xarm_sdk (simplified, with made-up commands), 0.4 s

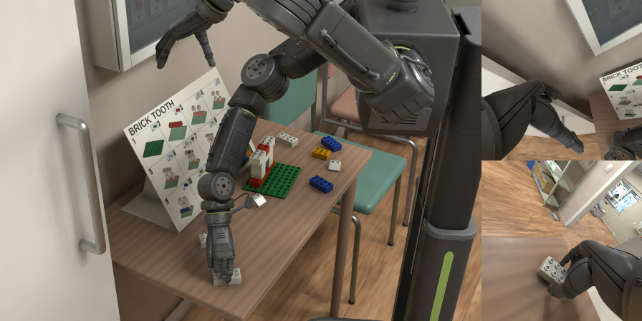R 388 131 24, 0 0 -100, -22 98 0, 24, tips 13 14 104, 13 64 105, 6 37 62, -8 34 55, -18 32 50. L 472 54 518, 0 0 -100, -100 0 0, 81, tips 13 10 103, 18 -89 104, 3 -90 105, -11 -90 102, -24 -88 86. Base. Camera 258 1225 1058, 7 -83 -55, -100 -9 0
right.set_servo_cartesian([387.8, 130.8, 23.6, 179.8, 0.1, -167.4])
right.set_gripper_position(250)
right.move_thumb(12.9, 14.0, 104.2)
right.move_index(12.6, 64.0, 105.1)
right.move_middle(5.7, 36.5, 61.9)
right.move_ring(-8.3, 33.6, 55.4)
right.move_little(-18.0, 32.4, 49.7)
left.set_servo_cartesian([471.8, 54.5, 518.0, 179.9, 0.0, -90.0])
left.set_gripper_position(850)
left.move_thumb(12.6, 10.4, 103.3)
left.move_index(17.7, -89.0, 104.2)
left.move_middle(3.3, -89.5, 105.2)
left.move_ring(-10.5, -90.1, 102.1)
left.move_little(-23.6, -87.9, 85.7)
base.move(0.0, 0.0, 0.0)

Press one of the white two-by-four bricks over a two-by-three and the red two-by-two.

right.set_servo_cartesian([387.4, 131.0, 17.2, 179.8, 0.2, -167.4])
right.set_gripper_position(29)
right.move_thumb(13.0, 20.0, 103.7)
right.move_index(12.7, 57.9, 104.6)
right.move_middle(5.7, 36.5, 61.5)
right.move_ring(-8.3, 34.6, 55.4)
right.move_little(-17.5, 32.4, 48.9)
left.set_servo_cartesian([471.8, 54.6, 518.0, 179.9, 0.1, -89.9])
base.move(0.0, 0.1, 0.0)
